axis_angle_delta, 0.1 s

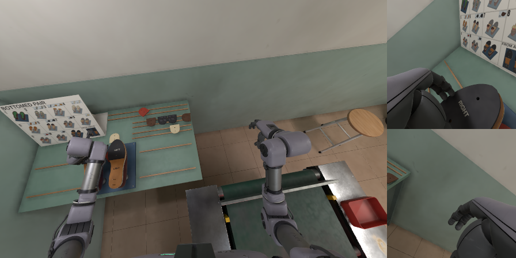R 430 -310 1056, 0 0 -100, 100 0 0, 71, tips 15 4 125, 24 89 125, 5 89 125, -11 40 66, -27 38 59. L 383 562 948, -1 1 -100, 7 -100 -1, 74, tips 14 -2 124, 24 -89 125, 5 -93 125, -12 -43 56, -28 -40 51. Base. Camera 218 -2 1652, 39 -1 -92, -4 -100 0

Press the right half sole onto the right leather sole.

right position: 0.0 0.0 0.0; thumb: 0.0 0.0 0.0; index: 0.0 0.0 0.0; middle: 0.0 0.0 0.0; ring: 0.0 0.0 0.0; little: 0.0 0.0 0.0
left position: 0.1 -0.1 -0.8; rotation: 0.11 0.84 0.54 1.2; gripper: 5.9; thumb: 0.2 -2.1 0.0; index: -0.1 1.0 0.0; middle: 0.0 1.0 0.0; ring: 0.0 0.0 0.0; little: 0.0 0.0 0.0
base: 0.0 0.0 0.0
